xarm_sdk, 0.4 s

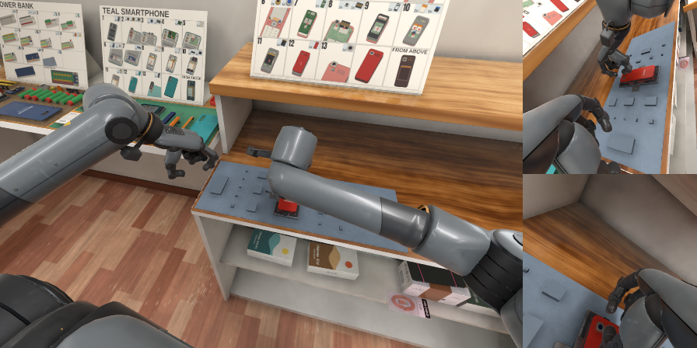R 569 130 39, 1 2 -100, 100 3 1, 6, tips 17 31 108, 25 62 109, 6 44 75, -13 40 66. L 431 340 108, 0 0 -100, -81 59 1, 25, tips 17 -18 108, 27 -75 109, 6 -44 75, -13 -40 67. Base. Camera 125 32 506, 65 27 -71, 39 -92 0
right.set_servo_cartesian([568.8, 130.5, 38.8, 179.6, -1.0, 91.6])
right.set_gripper_position(53)
right.move_thumb(17.1, 30.5, 107.9)
right.move_index(25.4, 62.3, 108.7)
right.move_middle(5.6, 43.7, 74.8)
right.move_ring(-13.1, 40.4, 66.2)
left.set_servo_cartesian([431.2, 340.0, 108.2, 179.7, 0.1, -126.0])
left.set_gripper_position(218)
left.move_thumb(17.0, -18.1, 107.7)
left.move_index(26.5, -74.6, 109.3)
left.move_middle(5.6, -43.7, 74.8)
left.move_ring(-13.1, -40.1, 66.7)
base.move(0.0, 0.0, 0.0)

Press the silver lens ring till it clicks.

right.set_servo_cartesian([567.7, 131.1, 34.7, 179.7, 0.1, 91.6])
right.set_gripper_position(0)
right.move_thumb(17.1, 35.5, 107.9)
right.move_index(24.4, 57.3, 108.7)
right.move_middle(5.6, 43.8, 74.7)
right.move_ring(-13.2, 40.4, 66.4)
left.set_servo_cartesian([431.1, 339.9, 108.3, 179.7, 0.1, -126.0])
left.move_thumb(17.0, -18.0, 107.6)
left.move_index(26.2, -74.7, 109.3)
left.move_middle(5.6, -43.8, 74.4)
left.move_ring(-13.3, -40.0, 66.2)
